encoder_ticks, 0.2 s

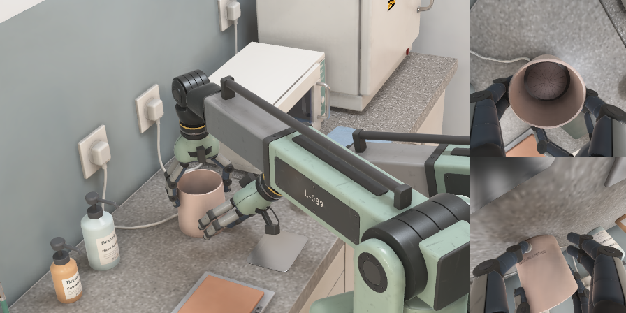R joints -40 79 142 18 -36 -86, 571 325 35, 40 58 -71, -50 79 35, 60, tips 0 -39 146, 12 38 147, -12 38 147. L joints 17 91 171 2 -86 73, 637 343 83, 9 0 -100, 0 -100 0, 90, tips 0 54 146, 12 -54 147, -12 -54 147. Torso joints 680. Camera -674 599 972, 83 -21 -52, -29 -96 -7
1594,2942,142,2257,1638,1073,60,0,-39,146,12,38,147,-12,38,147,2241,3079,171,2065,1072,2881,90,0,54,146,12,-54,147,-12,-54,147,680

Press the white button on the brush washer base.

1595,2941,143,2262,1640,1065,60,0,-40,146,12,38,147,-12,38,147,2240,3079,171,2066,1071,2880,76,0,42,146,12,-43,147,-12,-43,147,680
